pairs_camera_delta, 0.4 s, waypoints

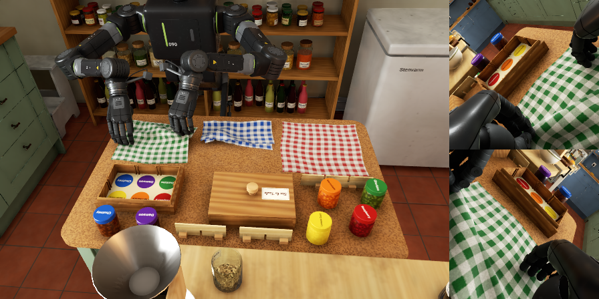R -318 -49 1158, 4 77 64, 14 62 -77, 55, tips 15 11 124, 21 82 125, 4 82 125, -13 83 122, -28 85 109. L -141 -63 1113, 3 76 65, 38 -61 69, 0, tips 16 -49 119, 22 -53 125, 4 -52 124, -13 -48 122, -28 -50 109. Base. Camera 1590, -3 -75 -66

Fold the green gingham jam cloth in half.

R: position x=+0 y=+4 z=+4 grip=-2 thumb thumb_x=+0 thumb_y=+2 thumb_z=+0 index index_x=+0 index_y=-1 index_z=+0 middle middle_x=+0 middle_y=+0 middle_z=+0 ring ring_x=+0 ring_y=-3 ring_z=+0 little little_x=+0 little_y=-4 little_z=+0 | L: position x=+0 y=+0 z=+0 grip=+1 thumb thumb_x=+2 thumb_y=-15 thumb_z=-8 index index_x=-2 index_y=+15 index_z=-7 middle middle_x=+1 middle_y=+6 middle_z=-3 ring ring_x=+0 ring_y=+0 ring_z=+0 little little_x=+0 little_y=+0 little_z=+0 | base forward=+0 left=+0 turn_left=+0.0
